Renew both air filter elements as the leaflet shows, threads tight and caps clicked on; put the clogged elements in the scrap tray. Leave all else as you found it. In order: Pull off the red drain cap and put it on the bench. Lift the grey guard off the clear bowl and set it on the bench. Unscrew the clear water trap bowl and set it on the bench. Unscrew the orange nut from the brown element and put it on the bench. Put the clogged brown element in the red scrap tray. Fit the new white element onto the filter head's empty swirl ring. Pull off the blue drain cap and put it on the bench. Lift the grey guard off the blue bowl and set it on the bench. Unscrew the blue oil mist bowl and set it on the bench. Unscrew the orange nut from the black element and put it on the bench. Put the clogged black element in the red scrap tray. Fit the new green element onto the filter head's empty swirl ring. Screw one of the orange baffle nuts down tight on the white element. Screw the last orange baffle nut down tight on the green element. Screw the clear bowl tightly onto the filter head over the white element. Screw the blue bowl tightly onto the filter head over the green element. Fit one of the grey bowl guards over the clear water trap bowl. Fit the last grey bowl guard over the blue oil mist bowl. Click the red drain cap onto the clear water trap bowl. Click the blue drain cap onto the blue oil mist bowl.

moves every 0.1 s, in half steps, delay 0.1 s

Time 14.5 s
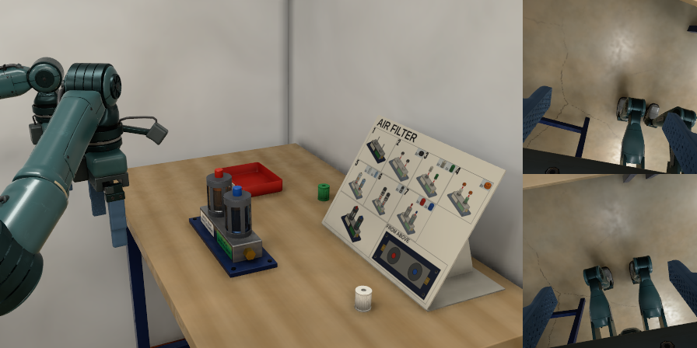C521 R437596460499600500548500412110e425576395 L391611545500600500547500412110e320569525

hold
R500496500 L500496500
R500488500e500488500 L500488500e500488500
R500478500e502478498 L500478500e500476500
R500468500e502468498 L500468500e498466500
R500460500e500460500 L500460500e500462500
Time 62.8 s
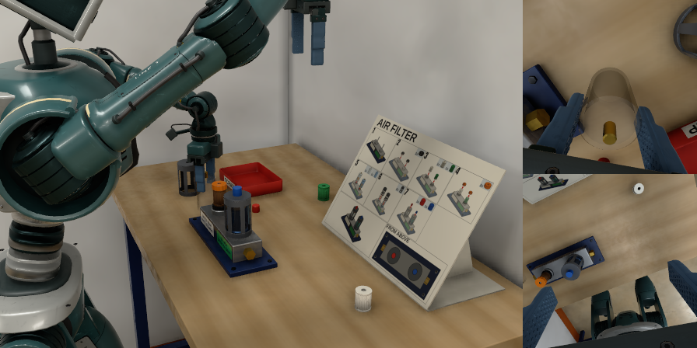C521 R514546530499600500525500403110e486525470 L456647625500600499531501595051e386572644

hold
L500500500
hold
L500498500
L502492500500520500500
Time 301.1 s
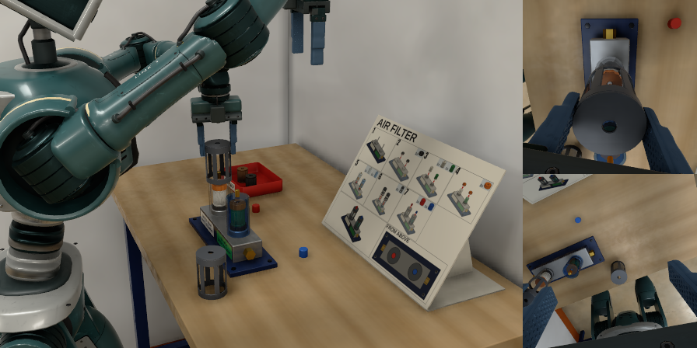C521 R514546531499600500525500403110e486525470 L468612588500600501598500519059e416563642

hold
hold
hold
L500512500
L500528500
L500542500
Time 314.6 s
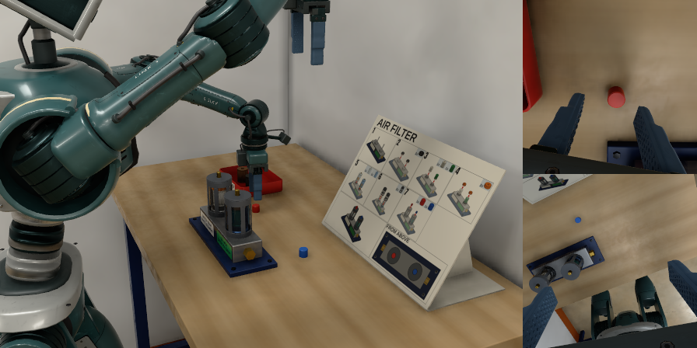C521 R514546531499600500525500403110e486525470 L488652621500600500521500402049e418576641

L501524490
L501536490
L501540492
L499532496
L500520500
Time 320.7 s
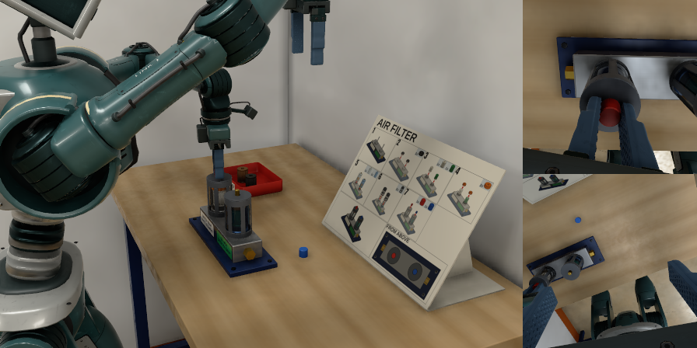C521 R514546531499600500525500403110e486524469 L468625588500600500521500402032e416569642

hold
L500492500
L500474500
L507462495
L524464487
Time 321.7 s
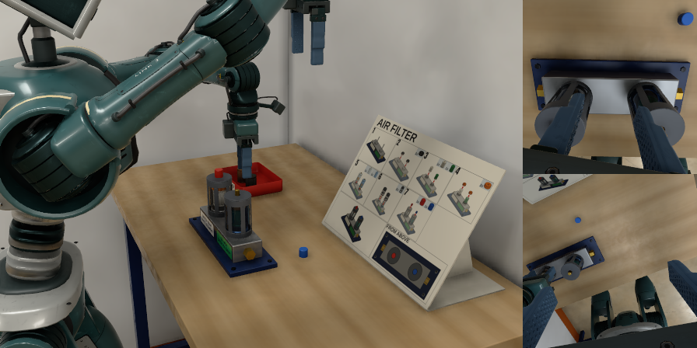C521 R514546531500600500525500403110e486524469 L489623576499600500521500402049e439569631

L595562445e582522434
L592570447
L584578452
L571582460
L549576473
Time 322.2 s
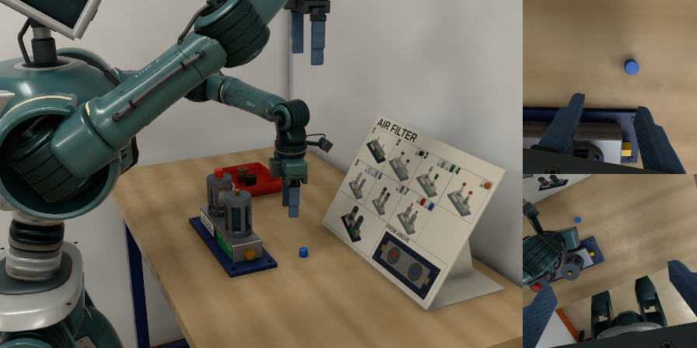C521 R514546530500600500525500403110e486525470 L512642562499600500521500402049e458578612

L528560486500500498500
L511542494
L504524499
L502512502
hold
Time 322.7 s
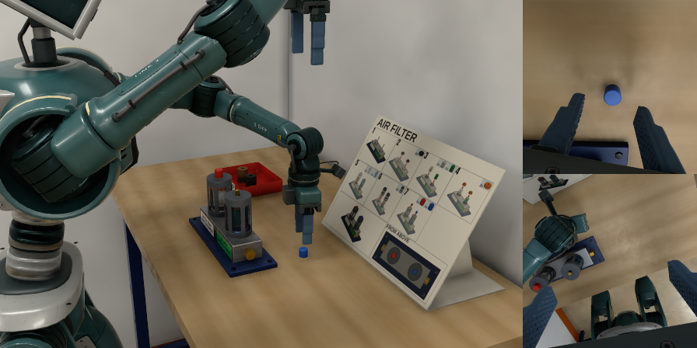C521 R514546531500600500525500403110e486525470 L516652560500600500521500402049e460583608

L500500500
hold
L500504500500500500486
L500514498
L499528494
L499538494
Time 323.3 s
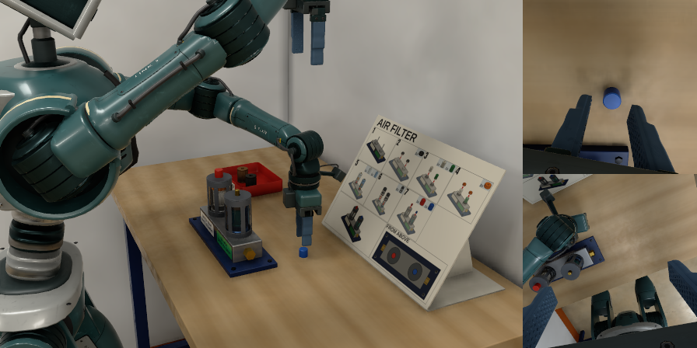C521 R514546531499600500525500403110e486525470 L516656559500600500521500402035e460584607

L499540496
L500528500
L498516500
hold
L500502500
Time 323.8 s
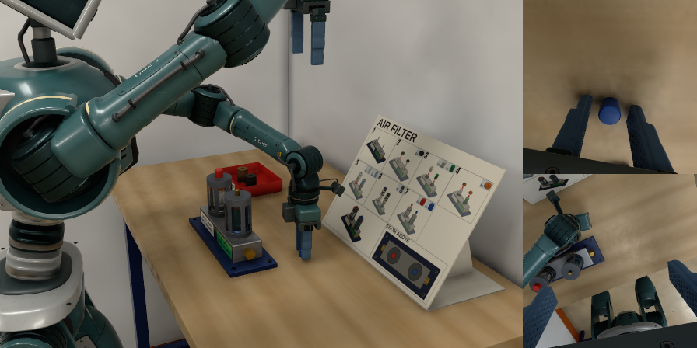C521 R514546531499600500525500403110e486525470 L516662559500600500521500402035e460587605

L500500500500500500464
hold
hold
hold
hold
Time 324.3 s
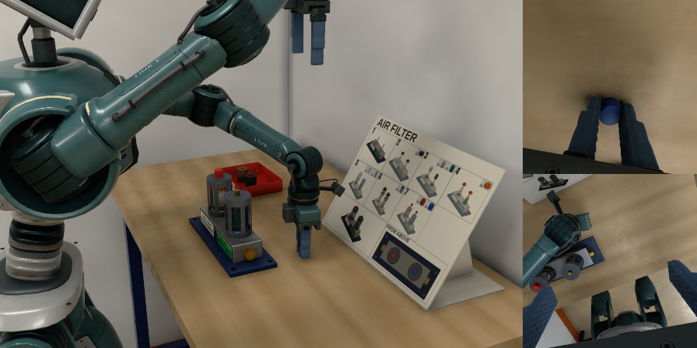C521 R514546531499600500525500403110e486525470 L516662559500600500521500402018e460588605

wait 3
L500484500
L498466500
L484440500
L466418503
L450406503
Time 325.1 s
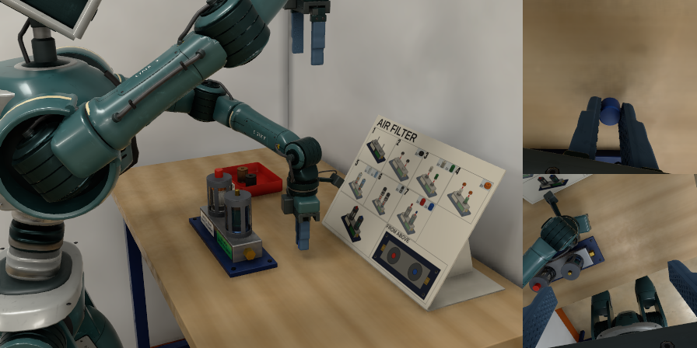C521 R514546531499600500525500403110e486525470 L512649559500600500521500402018e459581610

L436406503
L426410504
L420416505
L416424505
L414434504
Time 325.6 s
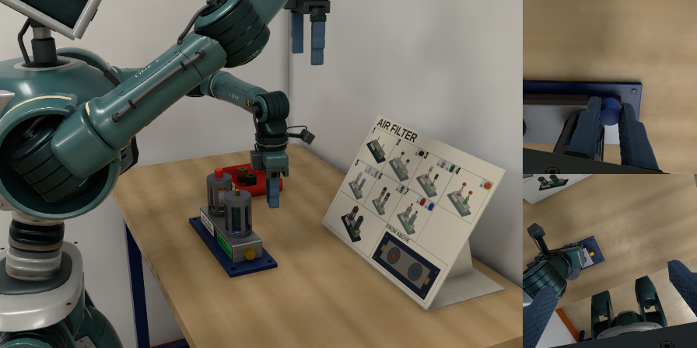C521 R514546531499600500525500403110e486525470 L492625560501600500521500402018e450570623

L428456504
L446478503
L468498502
L488510500
hold
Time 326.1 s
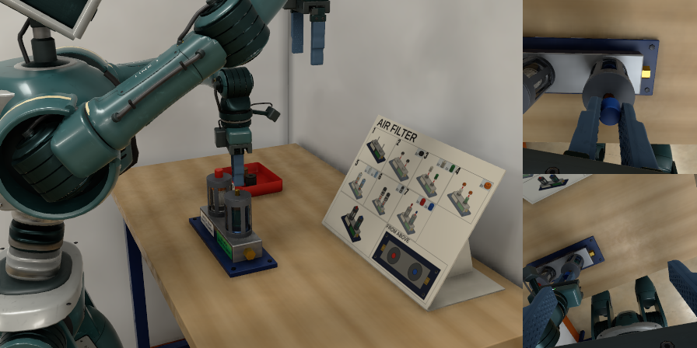C521 R514546531499600500525500403110e486525470 L480620561500600500521500402018e445568627

hold
L500500500
hold
L500502500
L498506500
L498508502
L500510502
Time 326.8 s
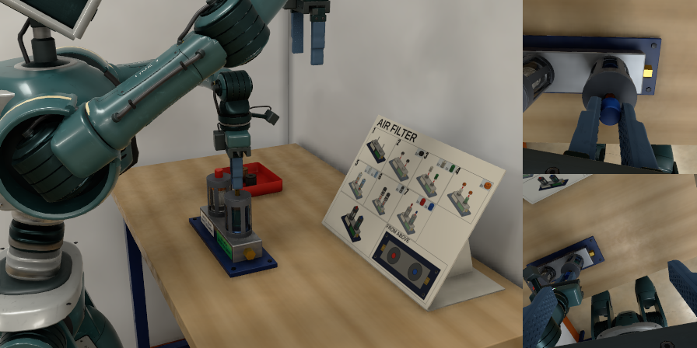C521 R514546531499600500525500403110e486525470 L480621561500600500521500402018e444569627

L500510500
L500510500
L500514500
L500512500e502498498
L498510500
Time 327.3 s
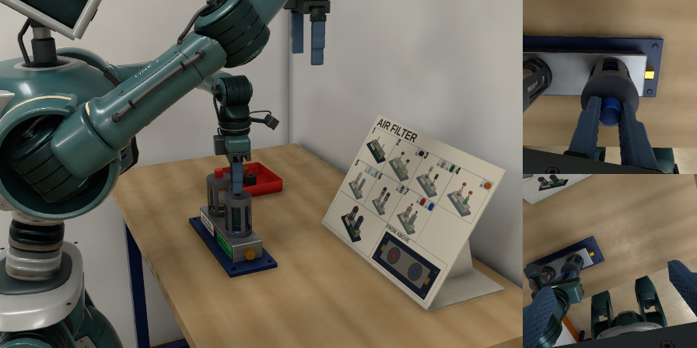C521 R514546531499600500525500403110e486524469 L480624561500600500521500402018e445570627

L498510500
L500512502
L500516502
L498518502
L498520502
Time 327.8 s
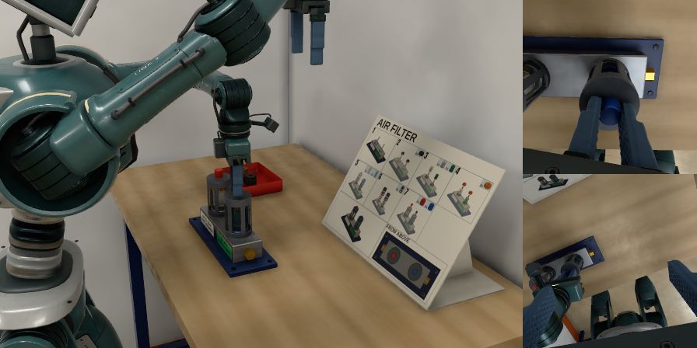C521 R514546530500600500525500403110e487524469 L480625561500600500521500402018e444570627

L500500502
hold
hold
hold
hold
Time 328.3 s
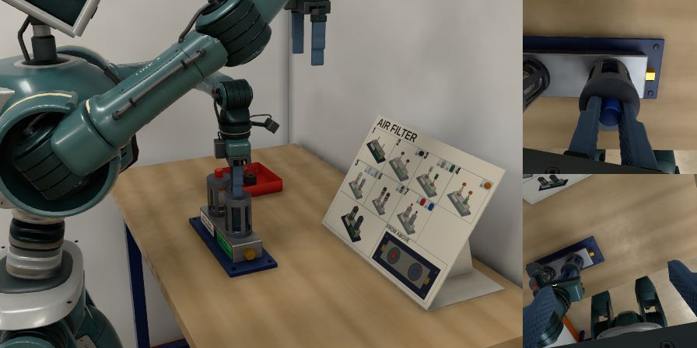C521 R514546530499600500525500403110e487524469 L480625561500600500521500402018e444570627

hold
L498498502
hold
hold
L500500500500500500500
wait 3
L500500500500500500515
L500500500500500500514
hold
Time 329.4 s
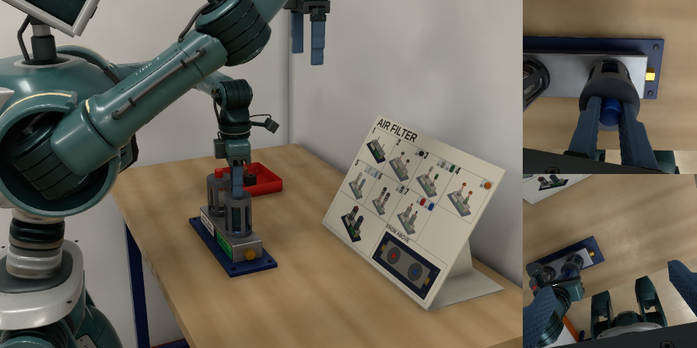C521 R514546531499600500525500403110e487524469 L480625561500600500521500402027e444570627

hold
L500494500
L498482500
L496464503
L495442507
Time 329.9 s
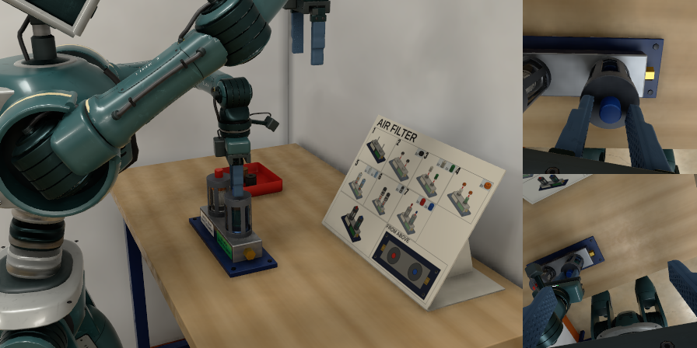C521 R514546531499600500525500403110e487524469 L479621561500600500521500402032e444568628

L486428516500500500540
L472424530500500500540
L465432539500500502540
L465452537500500502537
L472474528
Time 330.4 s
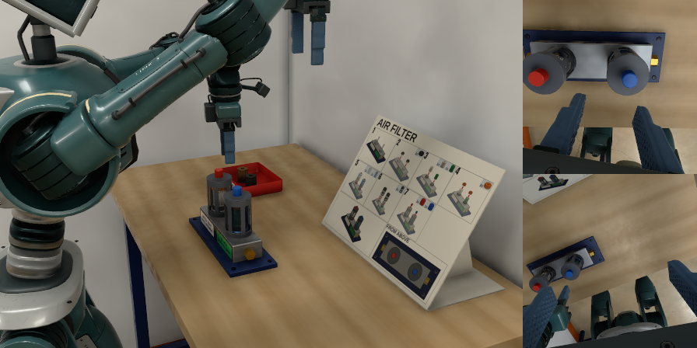C521 R514546531499600500525500403110e487524469 L473604568500600500521500402056e436561633

L482492519
L491502511
L497504505
hold
hold
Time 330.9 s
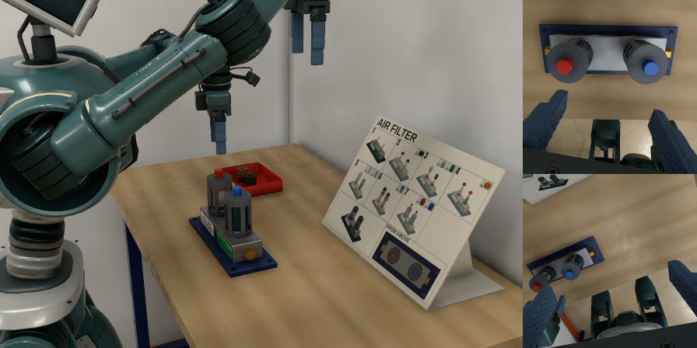C521 R514546531499600500525500403110e487524469 L470602572500600500521500402080e432561635

hold
hold
hold
hold
hold
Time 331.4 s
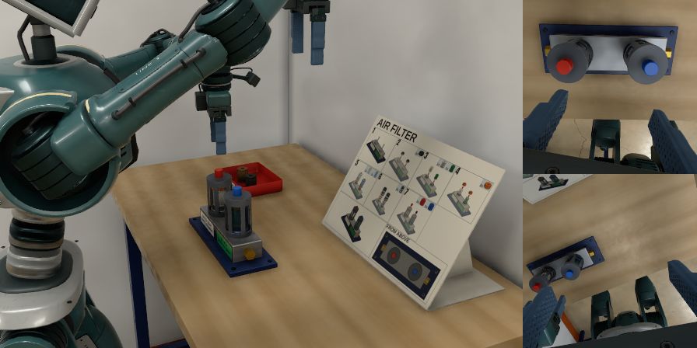C521 R514546531499600500525500403110e487524469 L470602572499600500521500402080e432561635

hold
hold
hold
hold
hold
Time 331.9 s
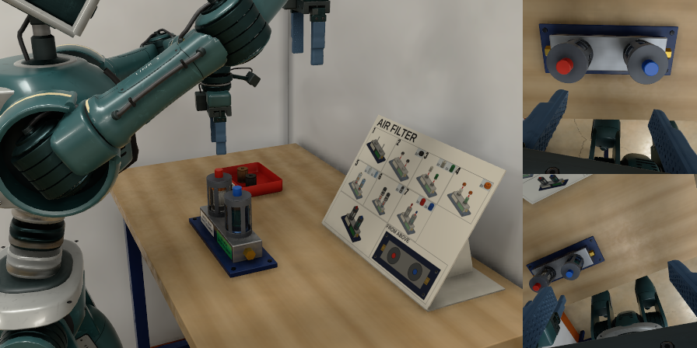C521 R514546531499600500525500403110e487524469 L470602572499600500521500402080e432561635

done
